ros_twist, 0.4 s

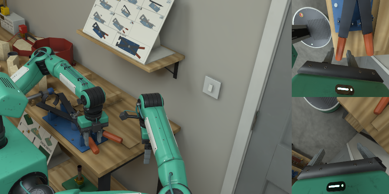R 501 -251 958, -1 1 -100, 64 77 0, 110. L 415 -42 912, 0 1 -100, 96 -27 -1, 42. Base. Camera -259 -942 1830, 62 58 -53, 72 -69 8

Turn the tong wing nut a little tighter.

right_twist: {linear: {x: 0.000, y: 0.000, z: 0.000}, angular: {x: 0.00, y: 0.00, z: 0.00}}
right_gripper: {position: 0.110}
left_twist: {linear: {x: -0.001, y: -0.069, z: 0.096}, angular: {x: -0.01, y: -0.02, z: 0.00}}
left_gripper: {position: 0.074}
cmd_vel: {linear: {x: 0.000, y: 0.000}, angular: {z: 0.000}}
